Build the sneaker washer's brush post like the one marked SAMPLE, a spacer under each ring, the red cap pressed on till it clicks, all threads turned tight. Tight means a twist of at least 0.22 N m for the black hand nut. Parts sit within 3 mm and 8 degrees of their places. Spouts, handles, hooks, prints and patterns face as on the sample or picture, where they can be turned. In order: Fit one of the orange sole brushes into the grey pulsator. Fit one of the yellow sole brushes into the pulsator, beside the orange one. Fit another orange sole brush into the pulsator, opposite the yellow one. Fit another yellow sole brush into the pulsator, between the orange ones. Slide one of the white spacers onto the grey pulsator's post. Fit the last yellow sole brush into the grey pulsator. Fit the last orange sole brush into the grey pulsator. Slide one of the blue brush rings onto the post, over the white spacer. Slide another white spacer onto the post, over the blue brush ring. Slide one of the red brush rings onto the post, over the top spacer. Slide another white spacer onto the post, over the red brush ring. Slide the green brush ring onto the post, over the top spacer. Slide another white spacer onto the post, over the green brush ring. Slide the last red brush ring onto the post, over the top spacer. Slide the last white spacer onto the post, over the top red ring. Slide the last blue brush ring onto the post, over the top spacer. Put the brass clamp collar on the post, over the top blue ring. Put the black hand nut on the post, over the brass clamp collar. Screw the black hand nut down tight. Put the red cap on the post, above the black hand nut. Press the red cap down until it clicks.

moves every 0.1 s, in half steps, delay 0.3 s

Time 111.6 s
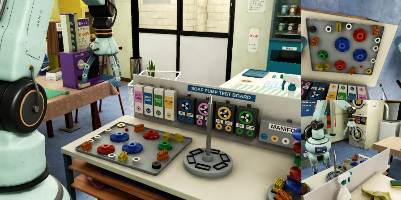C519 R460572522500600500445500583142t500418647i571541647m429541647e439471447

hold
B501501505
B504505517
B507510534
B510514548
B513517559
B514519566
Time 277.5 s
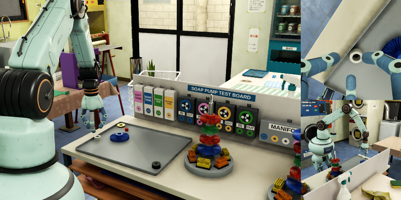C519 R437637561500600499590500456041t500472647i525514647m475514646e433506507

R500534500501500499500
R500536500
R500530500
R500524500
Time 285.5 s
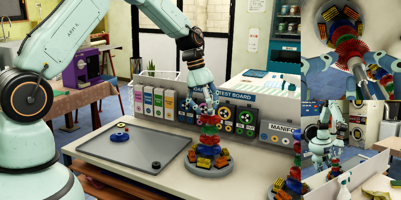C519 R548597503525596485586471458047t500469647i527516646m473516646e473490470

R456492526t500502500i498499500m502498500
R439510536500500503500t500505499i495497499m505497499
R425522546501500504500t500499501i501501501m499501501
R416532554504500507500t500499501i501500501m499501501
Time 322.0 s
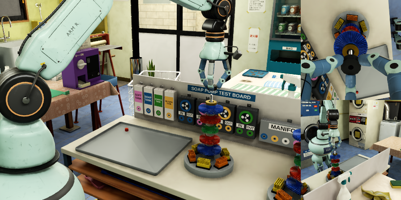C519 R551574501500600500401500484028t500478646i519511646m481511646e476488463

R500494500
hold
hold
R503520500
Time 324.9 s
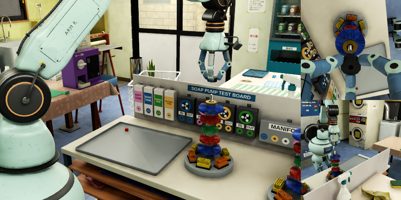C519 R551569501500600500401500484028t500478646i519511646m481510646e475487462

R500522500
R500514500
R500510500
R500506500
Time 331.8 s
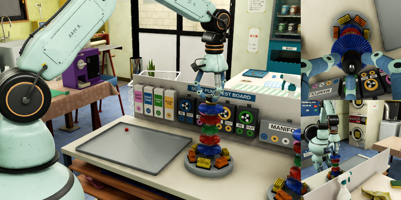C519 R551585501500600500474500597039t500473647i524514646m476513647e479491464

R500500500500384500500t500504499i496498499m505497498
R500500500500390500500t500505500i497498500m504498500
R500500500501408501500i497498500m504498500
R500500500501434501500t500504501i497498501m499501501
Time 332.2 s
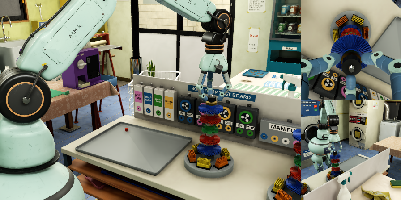C519 R551585501500600500414500551039t500473647i524514646m476514647e479491464

R500500500500490500500i497498501
R500500500500542500500t500501500i499500500m502499500
R500500500500582500500t500504498i496498498m507496498
R500500500499606499500t500508496i491496495m511494495
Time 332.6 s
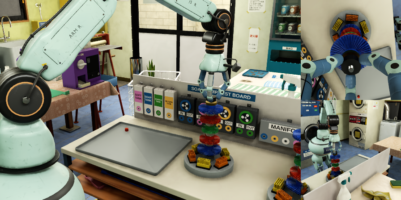C519 R552585501499600500401499485031t500478647i520512647m478512647e479491464

R500500500499612499500t500509496i488495494m511493495
R500500500500616500500
R500498500500616500500t500507497
R500498500500616500500
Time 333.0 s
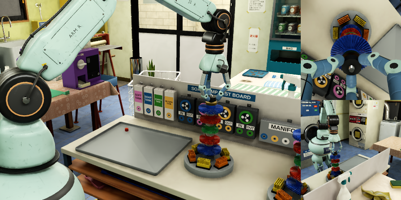C519 R552585501500600500412500548028t500480646i520510646m481512646e479491464

R501498501500614500500
R501498501499616501500
R501500501499616501500
R501500501499616499500
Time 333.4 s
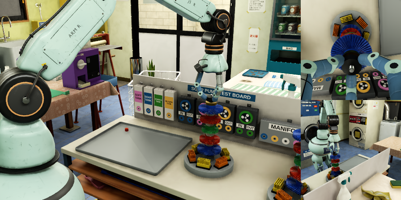C519 R551585501500600500481500598027t500480646i520510646m481512646e478491464

R503498500499614499500
R503498500500616500500
R503500500500616500500
R501500499500614500500i488498495m508493496
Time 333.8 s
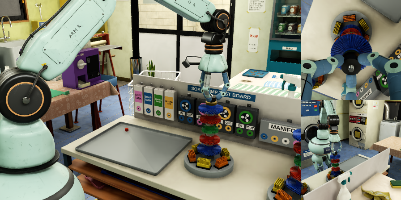C519 R551585501500600500563500577027t500479646i520510646m481511646e478491464

R501498499500614500500
R501498499499616499500
R501500499499618499500
R501498499500616500500
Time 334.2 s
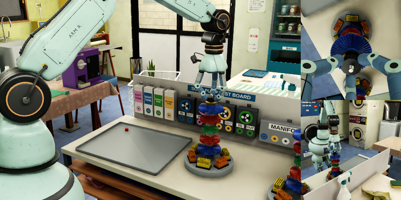C519 R551585502500600500600500501027t500479646i520510646m481511646e479491464

R501498499500614500500i490496496
R501500499500614500500
R500500497499616499500
R500498497497616500500
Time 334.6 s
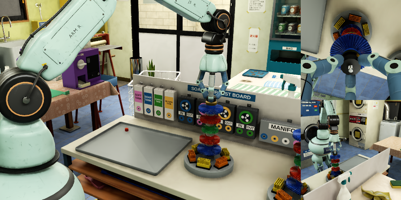C519 R551585502500600500564500423027t500479646i519510645m481510646e479491464

R501498499499614501500
R501500499500612500500
R499500499499594499500
R499498499499570499500
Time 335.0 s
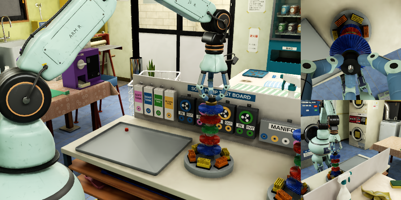C519 R551585502500600500482500402027t500479646i519510646m480510646e479491464

R500498500500538500500
Rt501506497i495498498m506497497
Ri495497498
hold
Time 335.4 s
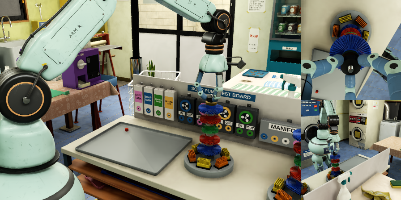C519 R551585501500600500427500431027t500479646i518510646m480510646e479491464

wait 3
R499498499
hold
hold
R500496497500498500500t500505498i496498498m505497498
R499496499500492500500t500502499i498499499m502499499
R500498500500474500500t500499500i501501500m499501500
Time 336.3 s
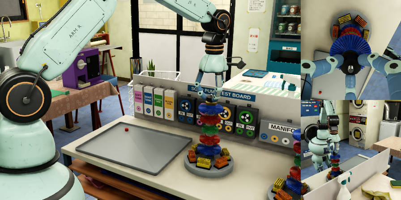C519 R551585501500600500426500433028t500479646i519510646m480511646e479491464

R500498500500448500500t500497500i503502500m497502500
R499498499500418500500t500497500i503501500
R500500500500396500500
R500500500501388501500
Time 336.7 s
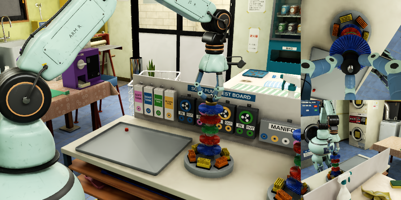C519 R551585501500600500433500426030t500477646i519511646m479511646e479491464

R500500500501386501500t500499500i501501500m500501500
R500500500501382499500t500498500i502501500
R500502500501386499500
R500500500500384500500
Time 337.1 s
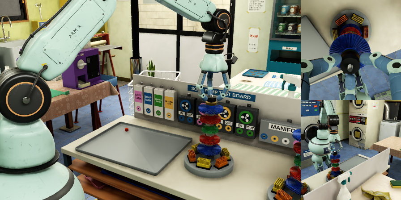C519 R551585501500600500510500400036t500474646i522512646m476512646e479491464

R500500500500384500500m499501500
R500500500501386501500
R500500500501384501500
R500500500500384500500
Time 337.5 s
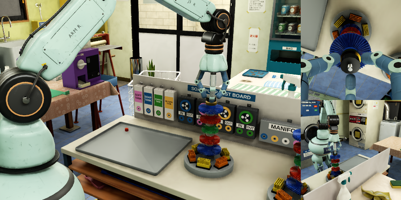C519 R551585501500600500583499444038t500473646i524513646m477513646e478491464

R500500500500386500500
R500500500500384500500
R500500500500384500500
R500500500500384500500
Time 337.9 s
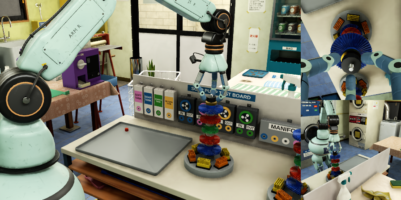C519 R551585501500600500596500528039t500473646i524513646m476514646e478491464

R500500500501384501500
R500500500501384501500
R500500500500386500500
R500500500501384499500
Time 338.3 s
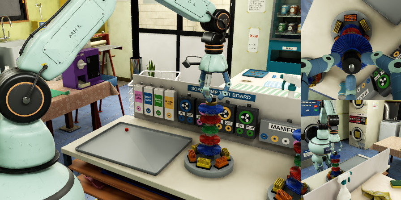C519 R551585501500600500539500592039t500473646i524513646m476514646e478491464

R500500500501384499500
R500500500500386500500
R500500500500386500500i501501500
R500500500500384500500t500503499i496498499m505498498
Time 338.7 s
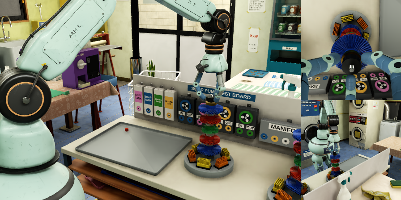C519 R551585501500600501454500589039t500473646i524513646m476514646e478491464

R500500500500388500500t500504500i497499500m504498500
R500500500500408500500i497499501
R500500500500434500500t500503501i498499501m498501501
R500500500500488500500t500504500i497498500
